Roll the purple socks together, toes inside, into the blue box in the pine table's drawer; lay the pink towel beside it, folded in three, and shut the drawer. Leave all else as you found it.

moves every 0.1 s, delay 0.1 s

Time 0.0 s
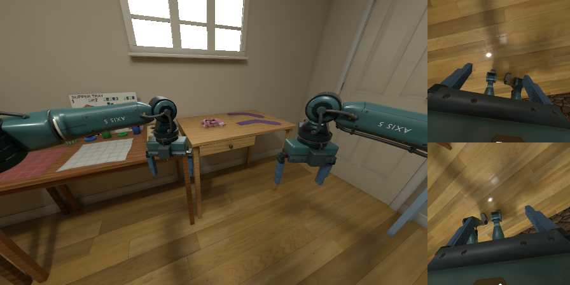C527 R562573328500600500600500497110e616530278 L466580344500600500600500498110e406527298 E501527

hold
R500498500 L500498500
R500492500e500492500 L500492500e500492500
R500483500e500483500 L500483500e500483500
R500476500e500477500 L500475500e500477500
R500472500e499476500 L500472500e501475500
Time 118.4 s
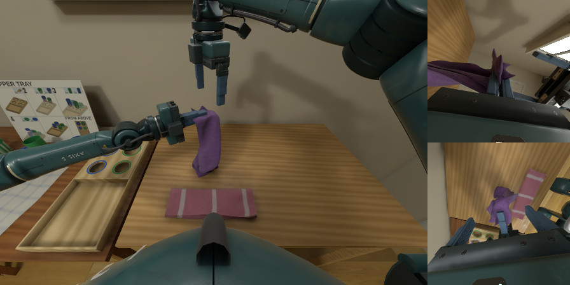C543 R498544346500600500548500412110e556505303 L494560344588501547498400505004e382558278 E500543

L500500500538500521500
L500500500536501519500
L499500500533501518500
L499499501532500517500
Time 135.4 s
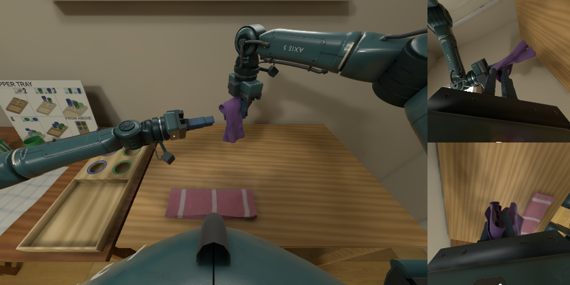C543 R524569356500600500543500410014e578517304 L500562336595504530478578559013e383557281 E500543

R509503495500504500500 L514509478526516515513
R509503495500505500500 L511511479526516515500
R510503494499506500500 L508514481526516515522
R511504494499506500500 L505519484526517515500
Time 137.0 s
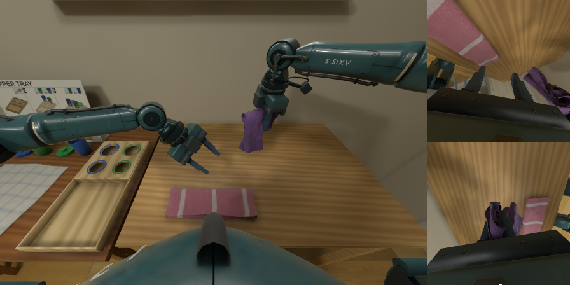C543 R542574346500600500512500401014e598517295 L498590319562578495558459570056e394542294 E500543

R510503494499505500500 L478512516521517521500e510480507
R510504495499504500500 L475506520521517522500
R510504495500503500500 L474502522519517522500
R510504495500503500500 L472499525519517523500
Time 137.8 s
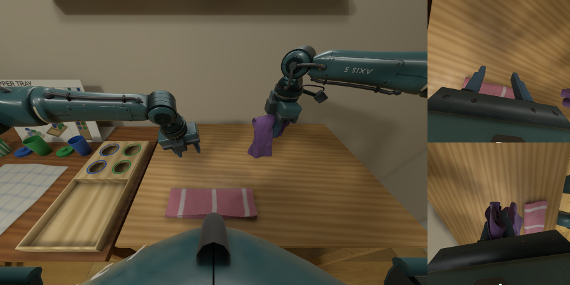C543 R551577341500600500501500400014e606519290 L476594337508595530599489508056e401527298 E500543

R503501498 L489498511508507509500
R501500499 L494499505504503505500
hold
hold
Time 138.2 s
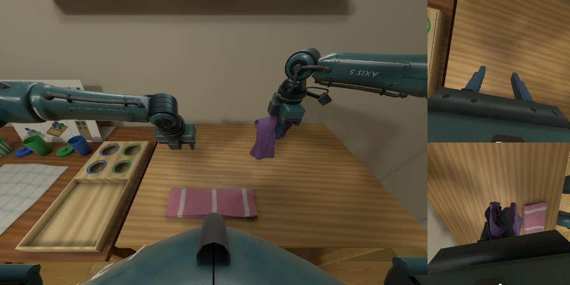C543 R552578340500600500500500400014e607519289 L472593341501592539600500499056e402526298 E500543

hold
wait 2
B499500500
B495500500
R500500500 B487500500
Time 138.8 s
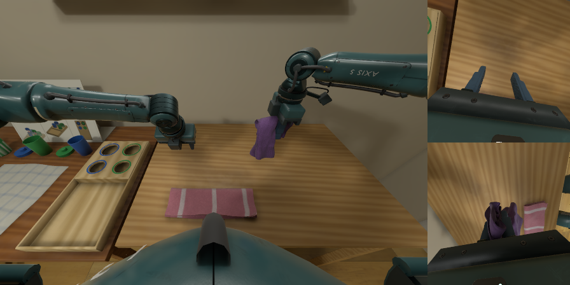C543 R552578340500600500500500400014e607519289 L472593341500592539600500499056e402526298 E500543

B476500500
B466500500
B457500499
B449500499
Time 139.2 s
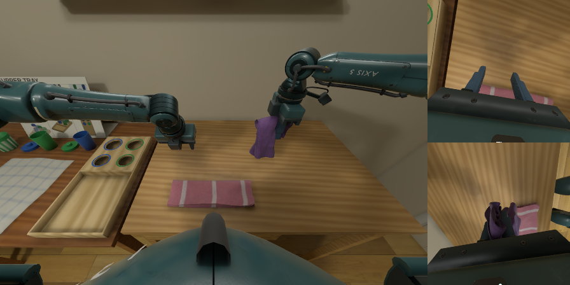C543 R552578340500600500500500400014e607519289 L472593341500592539600500499056e402526298 E500543

B442500499
B437500500
B433500499
B431500499
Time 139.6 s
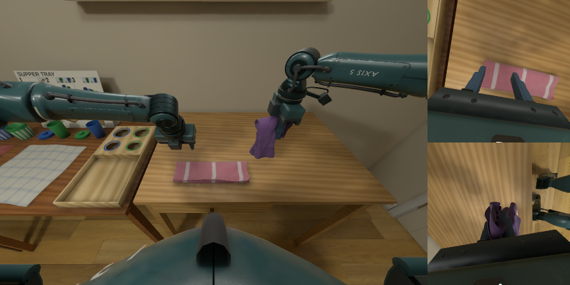C543 R552578340500600500500500400014e607519293 L472593341500592539600500499056e402526301 E500543

B428500499
B428500500
B430500499
B432500499
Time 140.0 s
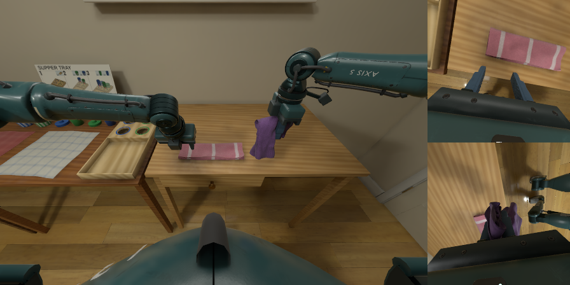C543 R552578340500600500500500400014e607519289 L472593341500592539600500499056e402526298 E500543

B436500499
B441500500
B449500500
B456500500
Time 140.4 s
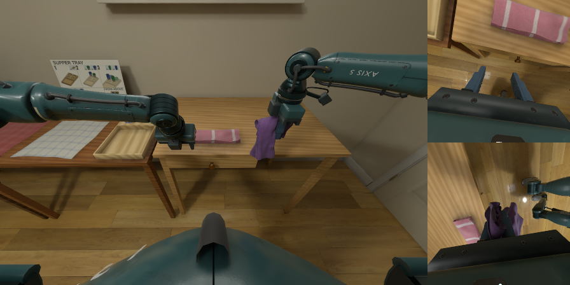C543 R552578340500600500500500400014e607519292 L472593341500592539600500499056e402526301 E500543

B465500499
B475500499
B484500500
hold
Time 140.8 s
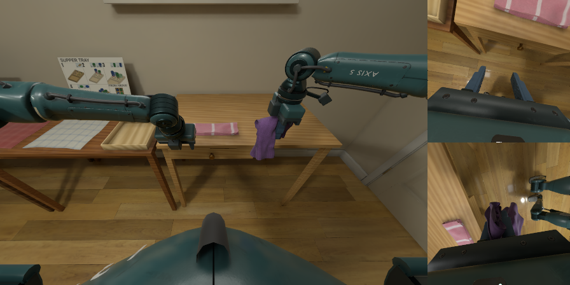C543 R552578341500600500500500400014e607519290 L472593341500592539600500499056e402526299 E500543

hold
hold
hold
hold
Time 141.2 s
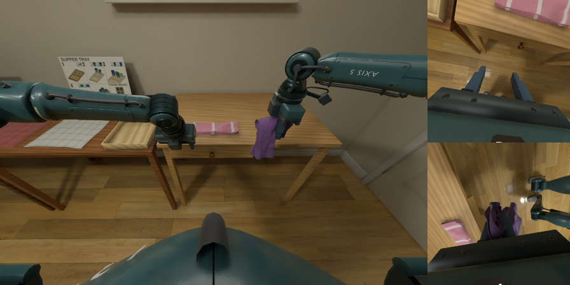C543 R552578340500600500500500400014e607519289 L472593341500592539600500499056e402526298 E500543

hold
hold
hold
hold
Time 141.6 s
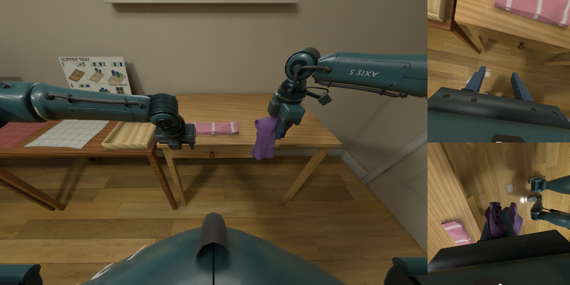C543 R552578340500600500500500400014e607519289 L472593341500592539600500499056e402526298 E500543

hold
hold
hold
hold
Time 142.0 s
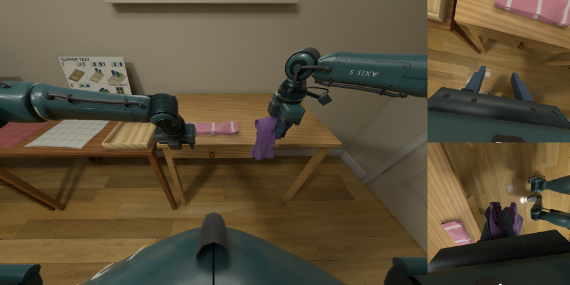C543 R552578340500600500500500400014e607519289 L472593341500592539600500499056e402526298 E500543

hold
hold
hold
L503504503
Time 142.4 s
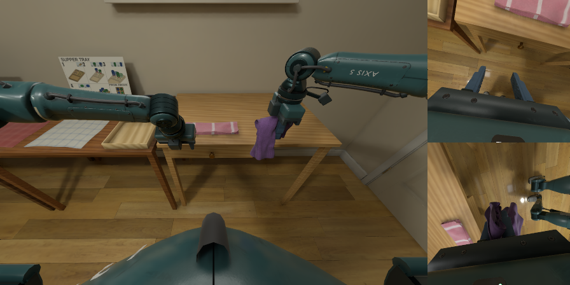C543 R552578340500600500500500400014e607519289 L472593341500592539600500499056e402526298 E500543

L506510507
L512518512
L518523518
L523529523
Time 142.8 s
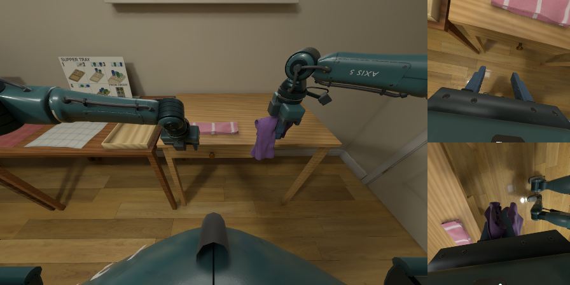C543 R552578340500600500500500400014e607519289 L476599345500592539600500499056e405528300 E500543

L526532527
L528534528e536519515
L528534528
L526535526
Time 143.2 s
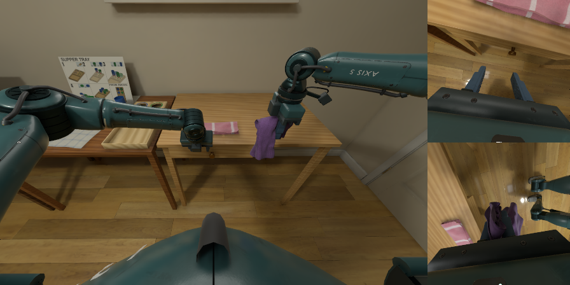C543 R552578340500600500500500400014e607519289 L487612355500592538600500499056e418536307 E500543

L524538525
L520538521
L516534516
L511524511501499500500
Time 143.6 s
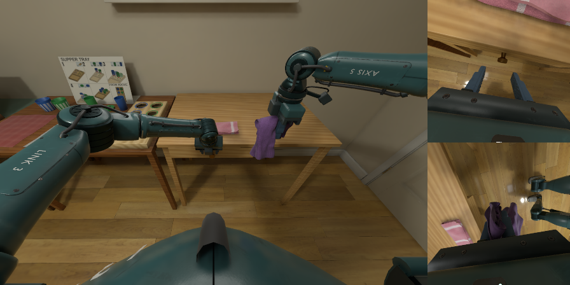C543 R552578340500600500500500400014e607519289 L496627364500592538600500499056e433547310 E500543

L506516507
L503508504
hold
hold
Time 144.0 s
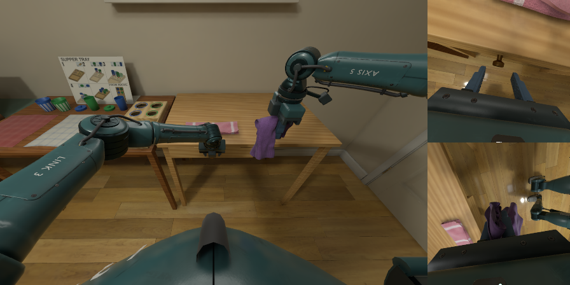C543 R552578340500600500500500400014e607519289 L499633367500592539600500500056e439553310 E500543

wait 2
L499506504e505501500
L499514508
L499521511
L499523512
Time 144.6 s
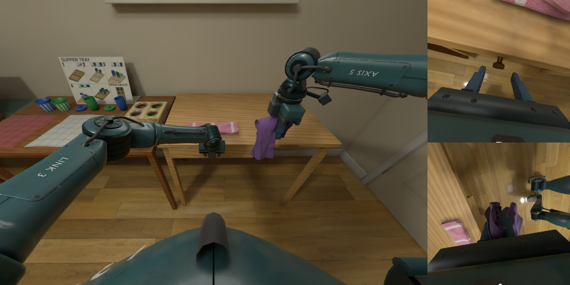C543 R552578340500600500500500400014e607519289 L498636369500592539600500500056e441554309 E500543

L499521512
L499517510
L500510506
hold
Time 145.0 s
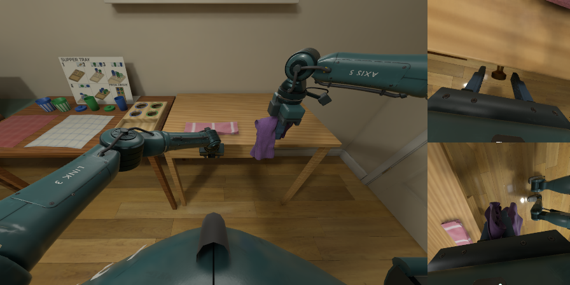C543 R552578340500600500500500400014e607519289 L498645373500592539600500500056e447561308 E500543

hold
L500500500500500500479
hold
hold
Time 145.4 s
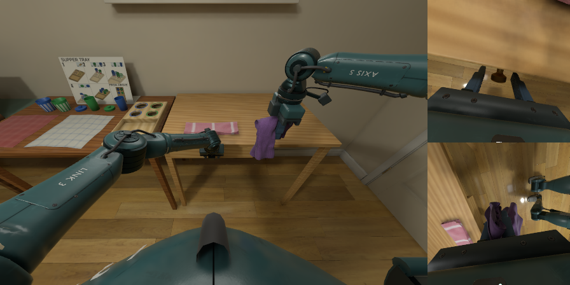C543 R552578340500600500500500400014e607519289 L498646374500592539600500500054e447562307 E500543

hold
L500500500500501500484
hold
L500500500500500500500
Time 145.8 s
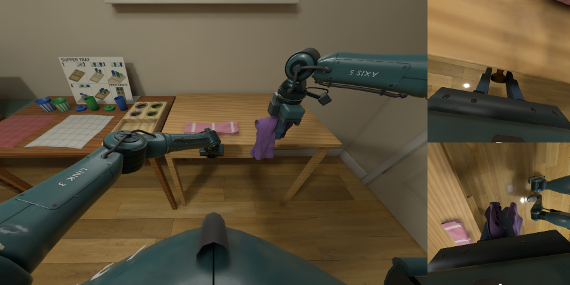C543 R552578340500600500500500400014e607519289 L498646374500592539600500500030e447562307 E500543

hold
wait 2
L500500493
L500500484
L500500470e481490503
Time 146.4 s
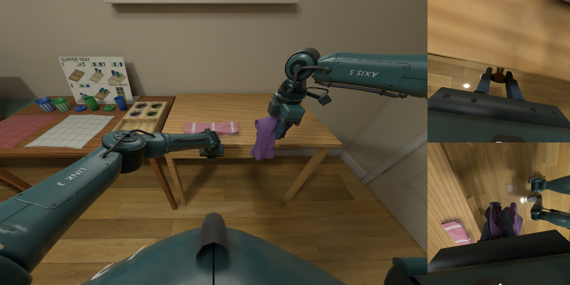C543 R552578340500600500500500400014e607519289 L498646372500592539600500500030e447562307 E500543

L500500460e479489503
L500501451e478491502
L500501447e479494500
L500501445e483498499
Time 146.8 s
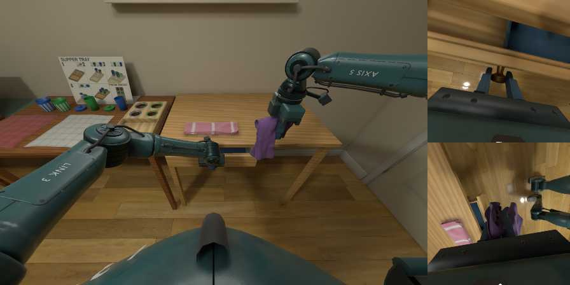C543 R552578340500600500500500400014e607519289 L498645356500592540600500500030e438558308 E500543

L500501445e488499499
L500502444e492500499
L500502445
L500502445
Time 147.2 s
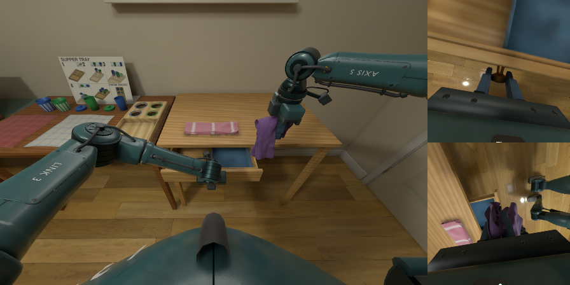C543 R552578340500600500500500400014e607519289 L498645334500592540600500500030e433557308 E500543

L500502444e500509498
L499503445e504509498
L499503446e506510498
L499503452
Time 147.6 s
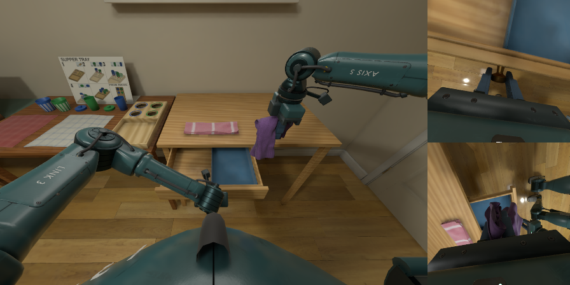C543 R552578340500600500500500400014e606519289 L498645310501591540600499500030e433561307 E500543

L499503457
L499503466
L499503472
L499503481
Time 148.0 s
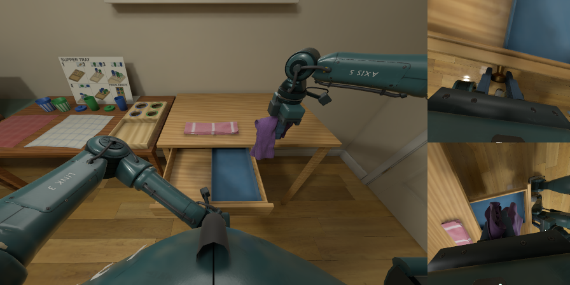C543 R552578340500600500500500400014e607519289 L498645296501592540600499500030e435566306 E500543

L499504487e505504499
hold
hold
L498504498
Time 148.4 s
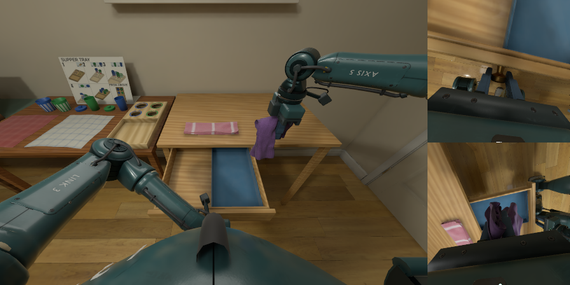C543 R552578340500600500500500400014e606519289 L498645293501592540600499500030e436567306 E500543

hold
L498504498499500501505
hold
L499504498498500501516
hold
L500500501
hold
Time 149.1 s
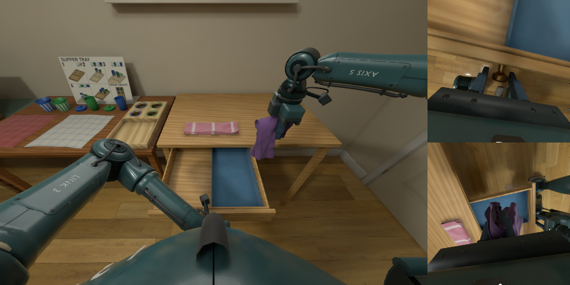C543 R552578340500600500500500400014e607519289 L498646292500592539600500500046e437567305 E500543

hold
R499503501 L500495500499500500500
R497507502 L500488498497501500500
R493512503 L500478497495500500500
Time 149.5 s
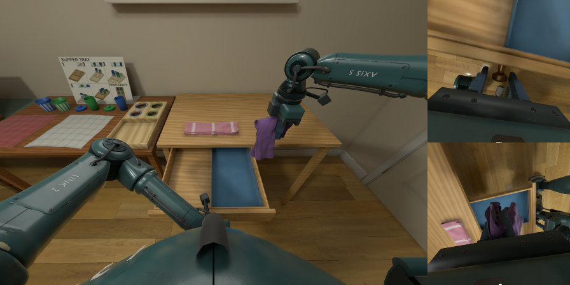C543 R552579341500600500500500400014e606520290 L498643292500593537600500500046e436566306 E500543

R491516504 L500469498493500500500e492479506
R490519505 L498463503493500500500e488472507
R489519505 L496461511494500499500
R488517505 L492463522
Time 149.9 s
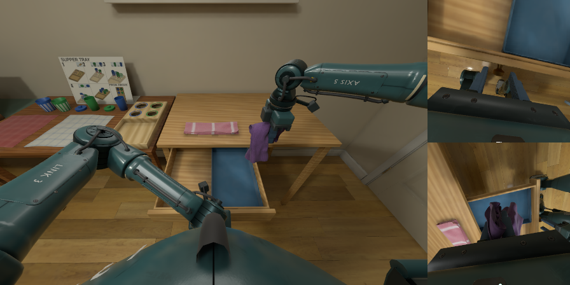C543 R548586343500600500500500400014e603522293 L497629293501596528600499500046e430556308 E500543

R488515506 L489464532500500499500
R489515506 L487466540503499499500
R489514505 L487468544504499499503
R489514505 L486473546504500499500e477475494
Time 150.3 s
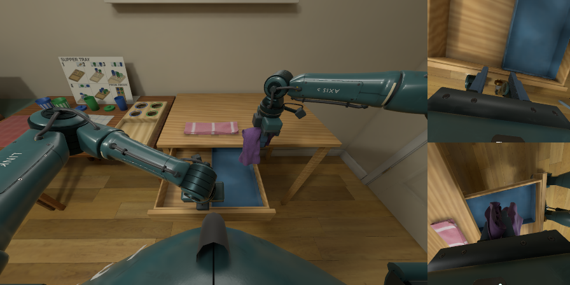C543 R543593345500600500500500400014e599525297 L492615309502595530600498501049e419545307 E500543

R489514505 L485476549504500499503
R490515505e490504507 L484482551505499499500
R490514505 L483486553505499498503
R490516505 L483489554506500498500
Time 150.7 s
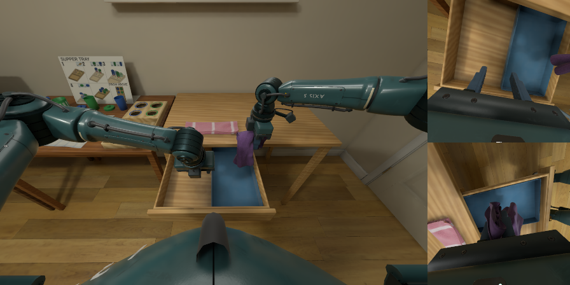C543 R539598347500600500500500400014e595527299 L487607327503593536600496501054e412538305 E500543

R490517505 L483491554506500498500
R491519504 L483492554506499499500
R491521504 L483495553506499499500e496499498
R492525503 L483498554506499498500e500499500
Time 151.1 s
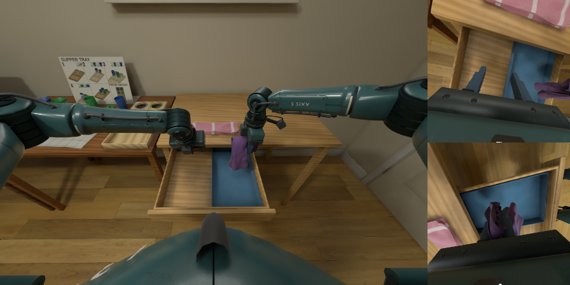C543 R535605349500600500500500400014e591530302 L479604350505590543600494501055e407538302 E500543

R492527503 L483500555506499498500
R493528502500500500500 L483501555506500498500
R493528501499500500500 L483502554507500498500
R494525500498500500500 L483504554506499498500
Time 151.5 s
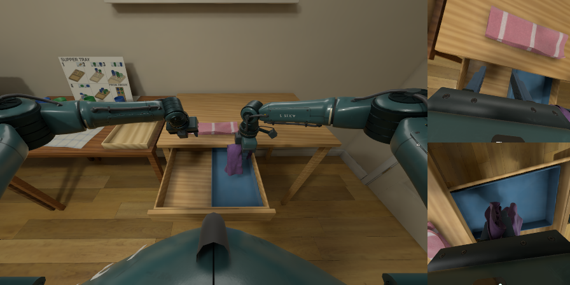C543 R532618350500600499500499400014e585538305 L471604375507586551600491501055e408540303 E500543

R496522498496500500500 L484505554505499499500e516509506
R498519496495500500500 L485506552505500499500e522508509
R499517493493500500500 L485508550505500499500
R499515489491500500500 L487508542504500499500
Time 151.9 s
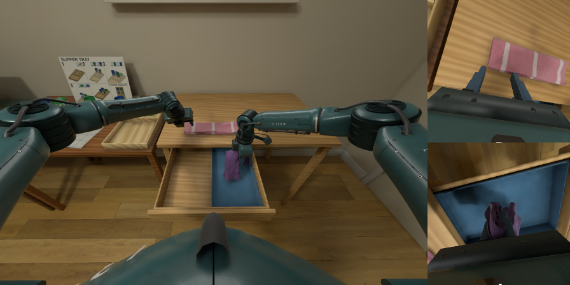C543 R531626349500600493500493400014e582543306 L465607394508583555599489501055e414543305 E500543

R500516486489500500500 L490507533
R499515481487501500500 L495503521502500499500
R499515477485501500500 L499502510
R499515475484500500500 L500501503
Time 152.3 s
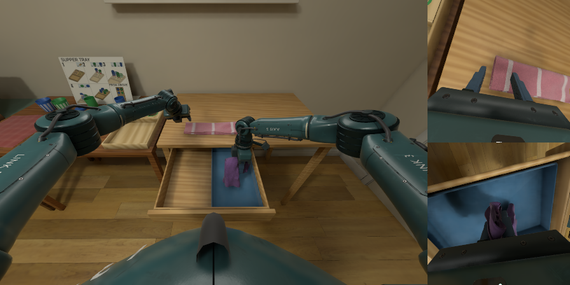C543 R530632342500597477500477403014e579548307 L461609406509581558599488501055e424548308 E500543

R499515474484500500500 L500501501
R499515474484500500500
R498515474483500500500 L501500500
R499513477485500499500
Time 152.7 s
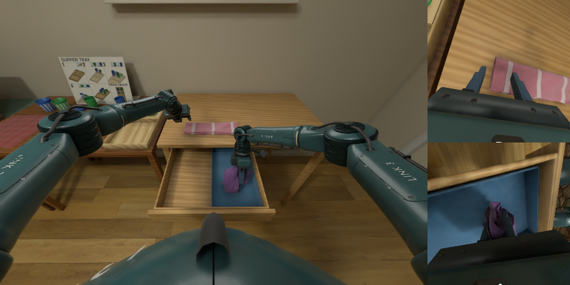C543 R530640331500588453500453412014e574558307 L461609407509581558599488501055e425549308 E500543

R499511480487500499500
R500508485490500500500
R499506489493500500510
R500502494
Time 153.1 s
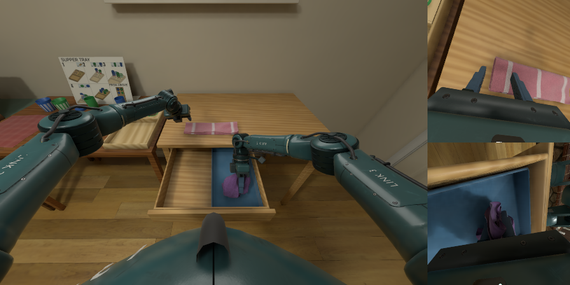C543 R529643324500581441500441419015e571562306 L461609407509581558599488501055e425549308 E500543

R500499496499500500511
R500497496
R500498496500500500519
R500497495
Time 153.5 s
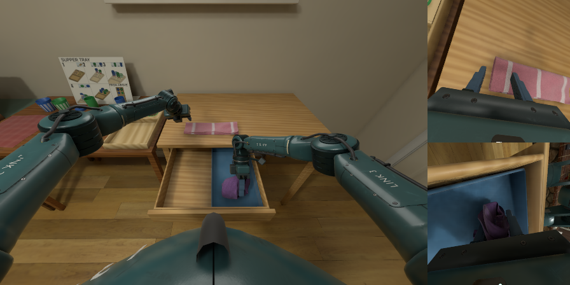C543 R529643322500580439500439420036e571563306 L461609407509581558599488501055e425549308 E500543

R500497496500500500516
R501499497
R501500498
hold
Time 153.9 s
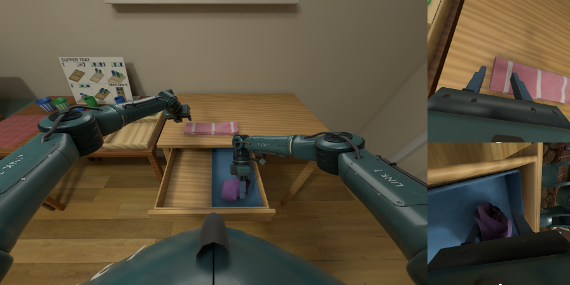C543 R529641321500579439500439421056e574562305 L461609407509581558599488501055e425549308 E500543

hold
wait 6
R500497502
R500492505
R499485510
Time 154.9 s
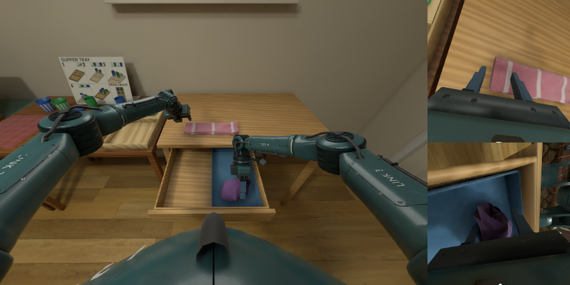C543 R529641321500579439500439421056e574561306 L461609407509581558599488501055e425549308 E500543

R500479513501500500500
R500473517502498500500
R501468519503495500500
R501463522506491500500
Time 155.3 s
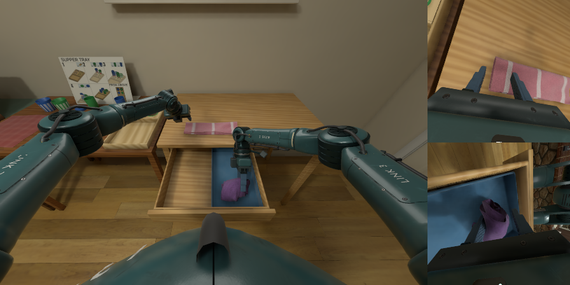C543 R530633326501580440501440420056e573557307 L461609407509581558599488501055e425549308 E500543

R504460524509486501500e499469505
R505460528513480502500e498465505
R505463531516476502500
R504469535517474502500
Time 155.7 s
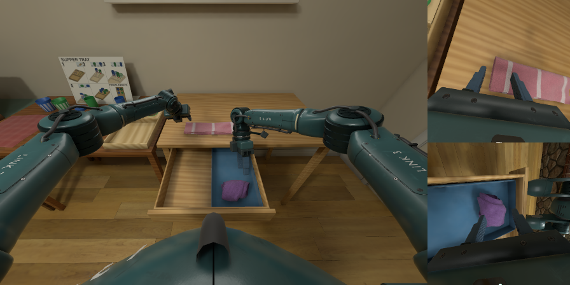C543 R531617336510587452518451415056e572545309 L461609407509581558599488501055e425549308 E500543

R505477538518474501497
R505483542518474502497
R504487543518474502500
R503491544518473502500
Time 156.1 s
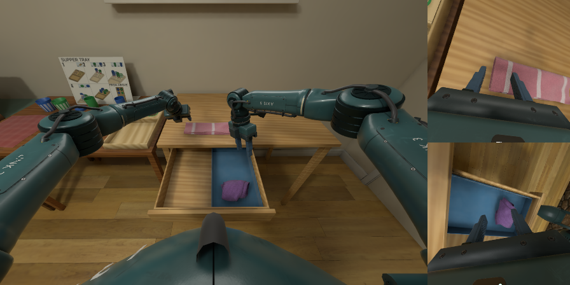C543 R533606351520596481550473418053e572536309 L461609407509581558599488501055e425549308 E500543

R502494544518473502500
R502497544518473502500
R502499544519473502500
R501501545519474502500
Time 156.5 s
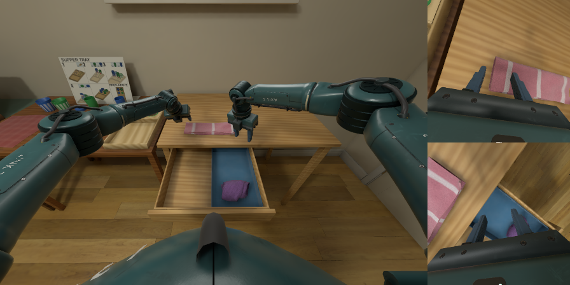C543 R534603370518597514579494439053e573533309 L461609407509581558599488501055e425549308 E500543

R500503544518475502500
R500507546516476502500
R500509548515477503500
R498511547514480502500
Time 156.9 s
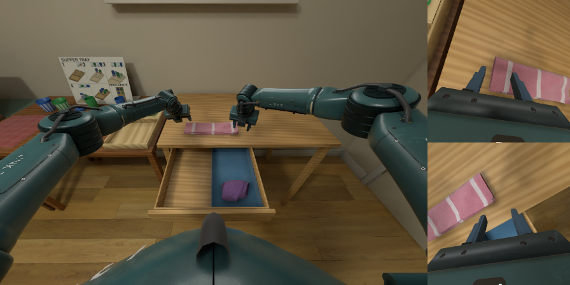C543 R534604388506590542596507472053e576536308 L461609407509581558599488501055e425549308 E500543

R498512542512484502500
R499511532509489502500
R500508521506493501500
R500504510503496501500
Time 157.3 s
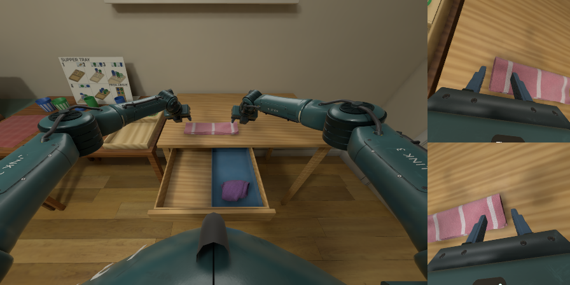C543 R534609406491582557599512499053e570547309 L461609407509581558599488501055e425549308 E500543

hold
hold
hold
hold
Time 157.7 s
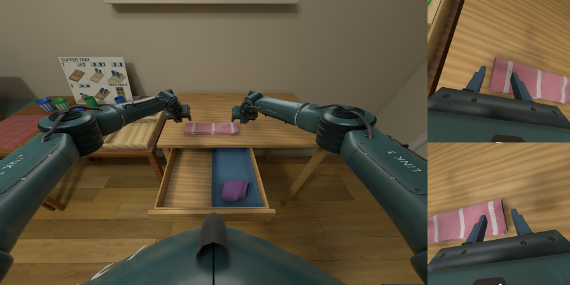C543 R534609408489581558599512502053e569548309 L461609407509581558599488501055e425549308 E500543

hold
R500505501501500500500 L500506500501499500500
R500512501 L500512500
R500520501502499500500 L500521499502499501500
R500524502503499500500 L500525500503499500500
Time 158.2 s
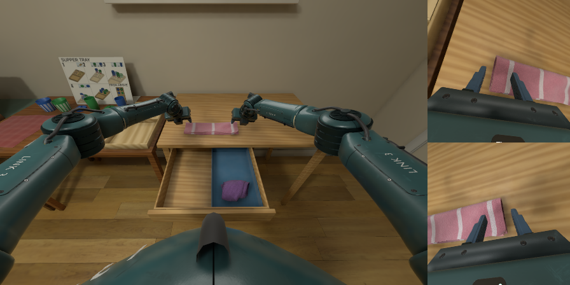C543 R534612408489580559599512502053e569549309 L461612407509580559599488502055e425550308 E500543

R501524501 L500526499502499500500
R500520501501500500500 L499520500
R500513501 L500513500501500500500
R500508500 L500508501
